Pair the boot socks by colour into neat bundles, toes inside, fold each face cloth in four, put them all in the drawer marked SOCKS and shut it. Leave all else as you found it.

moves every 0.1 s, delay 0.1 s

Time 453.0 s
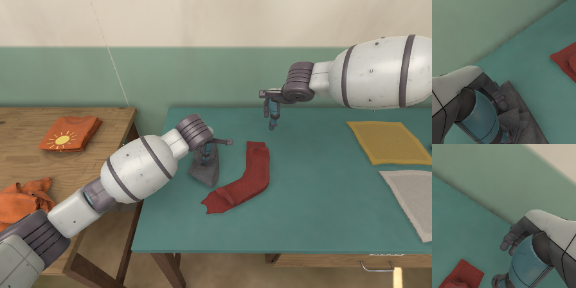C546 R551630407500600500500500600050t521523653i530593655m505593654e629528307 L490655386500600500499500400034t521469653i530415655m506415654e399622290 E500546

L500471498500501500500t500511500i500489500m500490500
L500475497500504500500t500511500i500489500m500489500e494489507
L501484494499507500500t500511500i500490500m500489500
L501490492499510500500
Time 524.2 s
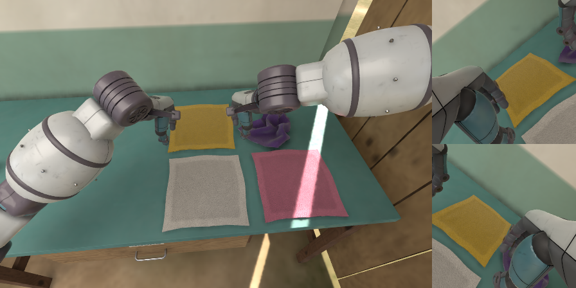C552 R517623366500600500476500597040t521528653i530588654m506588654e631530313 L460623360500600500494500400040t521472653i530412654m506412654e375616269 E495551

hold
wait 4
R498499503
R494497507501499500500e497504503
R490496512503498499500e494508506
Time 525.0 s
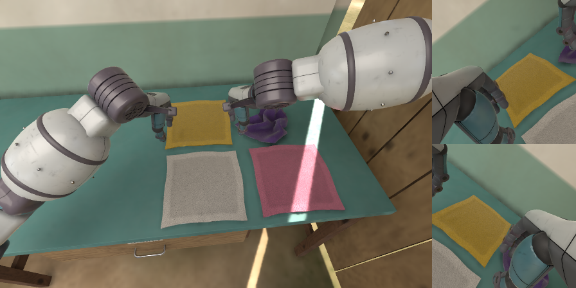C552 R516623366500600500476500597040t521528653i530588654m506588654e630530314 L459623360500600500495500400040t521472653i530412654m506412654e375616269 E494552

R487495516504497499500e491510508
R484493521504497499500e490512509
R481490525505497499500e488515510
R479489527505497499500e486519511
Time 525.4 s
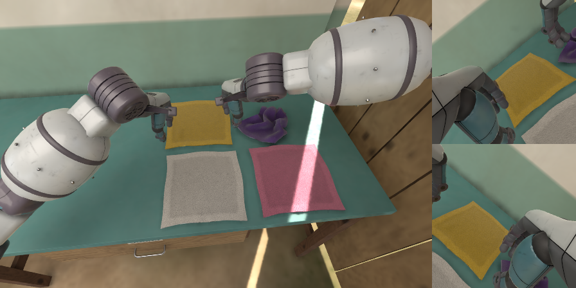C552 R510620374501600506471495596040t521528653i530588654m506588654e625536318 L459623360500600500495500400040t521472653i530412654m506412654e375615269 E494552

R476488529506496500500e484523512
R475486533506497500500e482525512
R475486534506497500500e480528512
R476485535506498500500e479531511
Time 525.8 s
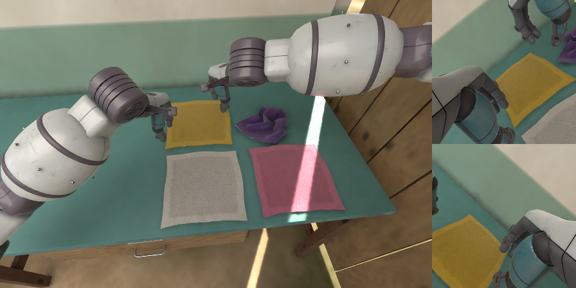C552 R500615388502599513467488594040t521528653i530588654m506588654e617546324 L459623360500600500495500400040t521472653i530412654m506412654e375615269 E494552

R478488535506499500500e478536510
R480487536505500500500e477537508
R484491535504500501500e477539505
R489495535503501501500e477540503
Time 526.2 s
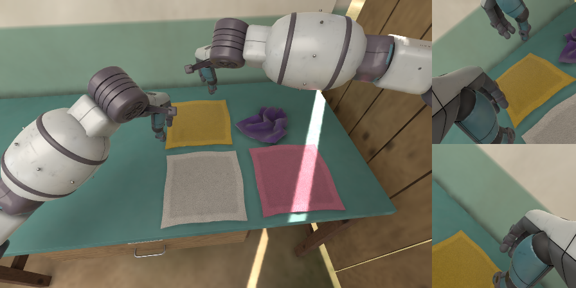C552 R490609403502598519465482592040t521528653i530588654m506588654e607561327 L459623360500600500495500400040t521472653i530412654m506412654e375615269 E494552

R495499533501502501500e477541501
R500504532500503501500e477542499
R505509530499504501500e477541496
R509515526497504500500e478541494
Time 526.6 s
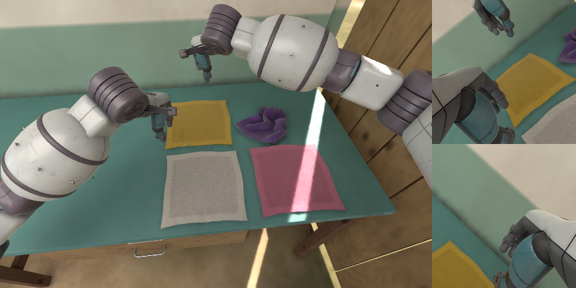C552 R489609417501598519469482593040t521528653i530588654m506588654e597578327 L459623360500600500495500400040t521472653i530412654m506412654e375616269 E494552

R513519523496504500500e479538492
R516526519495504500500e481538490
R517527516495504500500e482534489
R517531512495504500500e484532489
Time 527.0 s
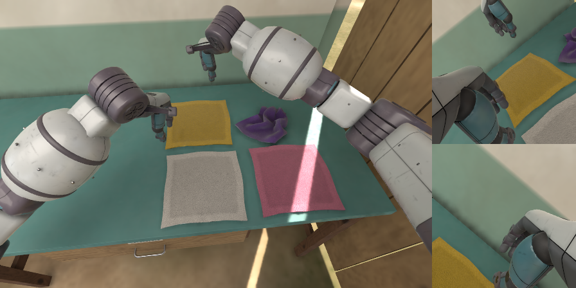C552 R494618426501599511474490596040t521528653i530588654m506588654e589593324 L459623360500600500495500400040t521472653i530412654m506412654e375616269 E494552

R517531509495503500500e486528489
R516530505494503500500e488524489
R515527503495503500500e489520490
R512524501496502500500e491516492
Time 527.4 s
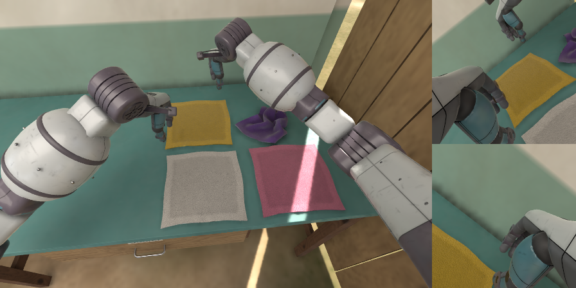C552 R501631429501600502479498598040t521528653i530588654m506588654e583604319 L459623360500600500495500400040t521472653i530412654m506412654e375616269 E494552

R509519500497501500500e494512494
R506512500498501500500e495508496
hold
R501502500
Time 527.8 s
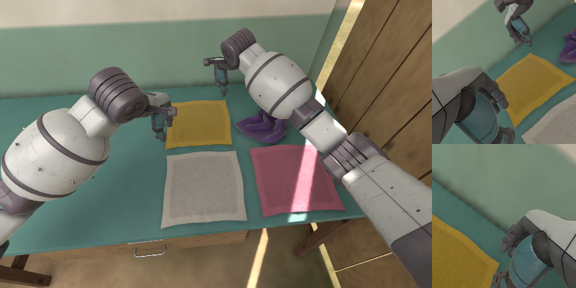C552 R505638429500600497480503598040t521528653i530588654m506588654e581607317 L459623360500600500495500400040t521472653i530412654m506412654e375616269 E494552

hold
hold
hold
L499500508
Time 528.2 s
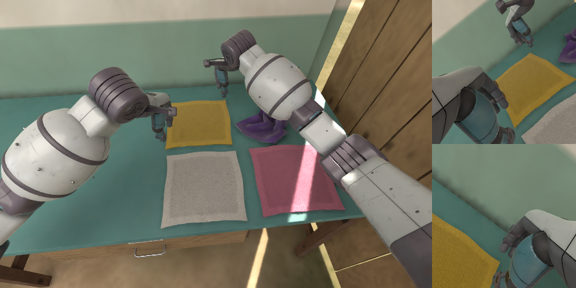C552 R505638429500600498481503598040t521528653i530588654m506588654e581608317 L459623360500600500495500400040t521472653i530412654m506412654e375616269 E494552

L499500518
R500500501 L498501530499499500500
R500501502499500500500 L498502539
R500502502 L498502542500499500500
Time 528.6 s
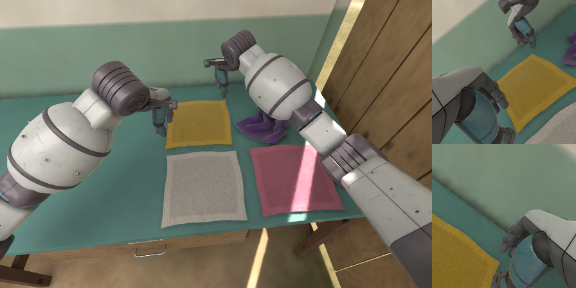C552 R505638429501600498481503598040t521528653i530588654m506588654e581607318 L458624369500600499496499400040t521472653i530412654m506412654e379615275 E494552

R499502502 L498503541500499500500
R499502501 L497504539
R499501501 L498505538500499500500
R500503501 L497506536e512494518
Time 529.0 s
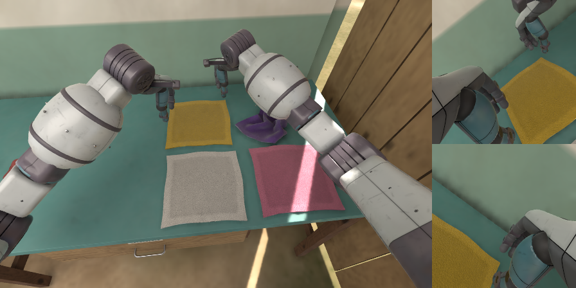C552 R505639430501600497481503598040t521528653i530588654m506588654e580607318 L457625387500600498497498400040t521472653i530412654m506412654e385612283 E494552

R500504502 L498506536501499500500e511493517
R500504502 L497508535501498500500
R499502502 L498507534
R500504501 L498509531500499500500
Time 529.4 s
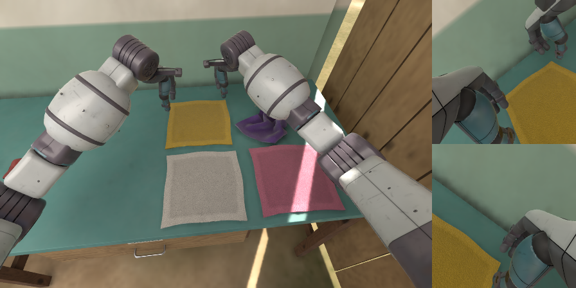C552 R505640430501600497481503598040t521528653i530588654m506588654e580607318 L456628402500600497499497400040t521472653i530412654m506412654e391610290 E494552

R500505501 L498509531500499500500
R500505502 L498513530
R500506502 L499517528
R499508502 L499523526
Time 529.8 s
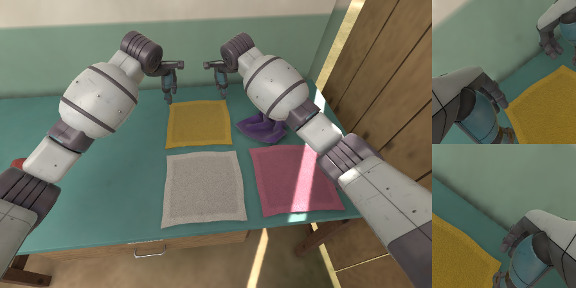C552 R505642431501600497481503598040t521528653i530588654m506588654e579608318 L455632415500600496500496400040t521472653i530412654m506412654e398608296 E494552

R499510502 L499528525
R500510502 L498528521
R500508502 L499525517e509500504
R500506501 L499519512
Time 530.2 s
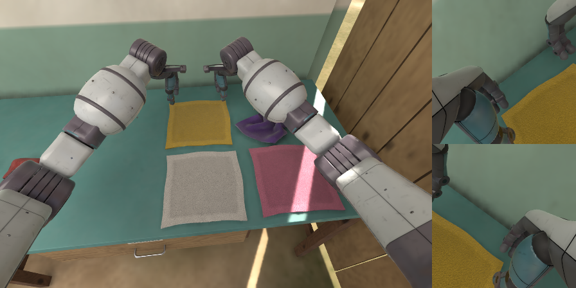C552 R504647432501600497481504598040t521528653i530588654m506588654e578609317 L455643424500600496500496400040t521472653i530412654m506412654e403608299 E494552

R500504500 L499512508
L500507503
hold
hold
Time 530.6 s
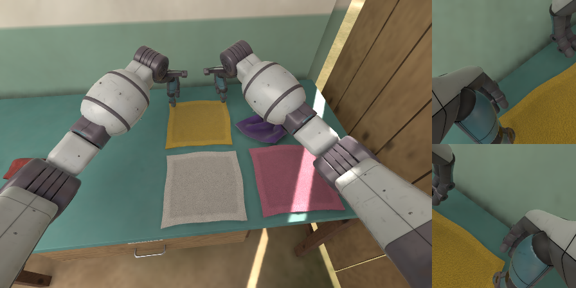C552 R504648432501600497480503598040t521528653i530588654m506588654e578609317 L455648427500600497500497400040t521472653i530412654m506412654e405608300 E494552

hold
R499503501 L500502501
R499506501 L499505501
R497510500 L499509502
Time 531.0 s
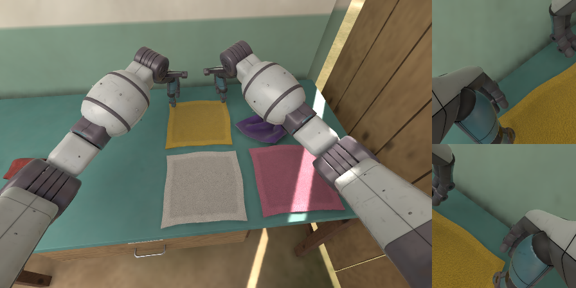C552 R504649432501600497481503598040t521528653i530588654m506588654e578609317 L455649428500600497500497400040t521472653i530412654m506412654e405608300 E494552

R497512500 L498511502
R496513501501500500500 L499512502
R497513501 L498513502
R497512501 L499512502
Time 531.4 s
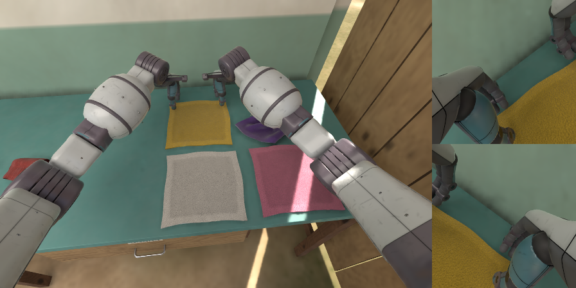C552 R503655432501600497481503598040t521528653i530588654m506588654e576611316 L454654428500600497500497400040t521472653i530412654m506412654e406609300 E494552

R497510501 L498509501
R497507500 L499506501
R498505500 L499505501
hold
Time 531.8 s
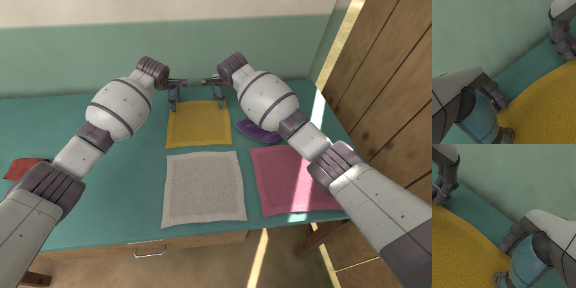C552 R502658433501600497481503598040t521528653i530588654m506588654e575612315 L453657429500600497500497400040t521472653i530412654m506412654e407610299 E494552

hold
R500500500
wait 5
R499500500
hold
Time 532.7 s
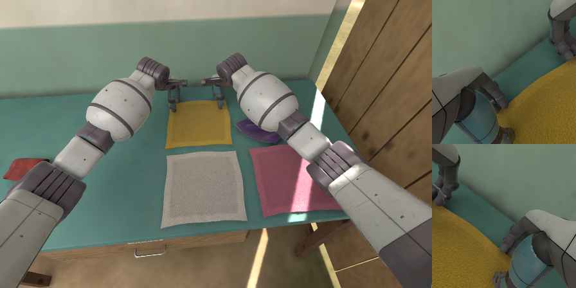C552 R502658433501600498481503598040t521528653i530588654m506588654e574612315 L453657429500600497500497400040t521472653i530412654m506412654e407610299 E494552

hold
hold
R501501500 L500501500
R501502500 L500502500
R500503500 L500503500
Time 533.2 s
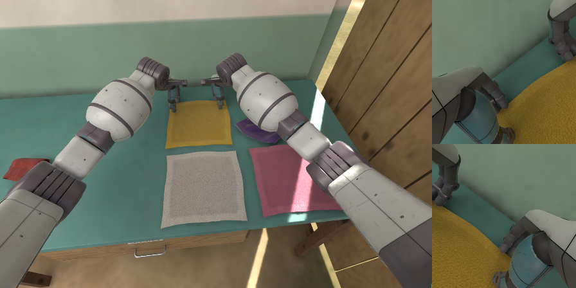C552 R502659433501600498481503598040t521528653i530588654m506588654e574612315 L453658429500600497500497400040t521472653i530412654m506412654e407610299 E494552

R500503500 L500503500
R500504500 L500504500
R500504500 L500504499
R500504500 Li500499500
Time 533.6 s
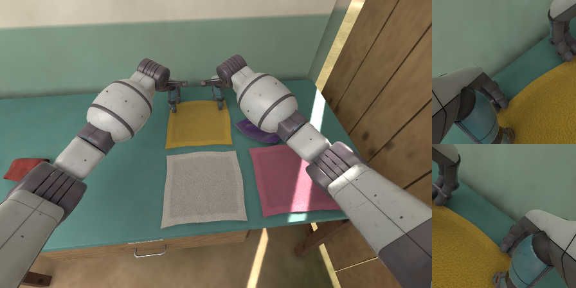C552 R501660433501600498481502598040t521528653i530588654m506588654e574613315 L453659429500600497500497400040t521472653i530412654m506412654e407611299 E494552

R500504500 L500504500
R500504500
Lt501501500
R500504500m500501501
hold
L500504500i500499501
Ri500500501
R500505500m501501501 Lm500499501
hold
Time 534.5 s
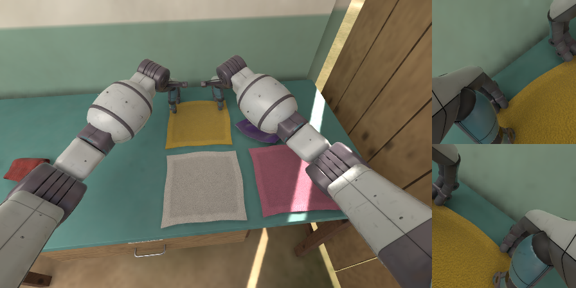C552 R501660433500600498481502598040t521528653i530588655m506588655e574613316 L453659429500600498500498400040t522472653i530412655m506412655e407611299 E494552

Rt500499500
R500505499t500503500i500495500m500496500 Lt500496500i500504500m500503500
R500504498t500505501i500493500m499495500 L500504499t500495500i500506500m500506500
R501505497t500504500i500493499m499494499 L500504498t500495500i500506500
R501505497t500505500i500492499m500495500 L500504497t500495500i500507500m500505500
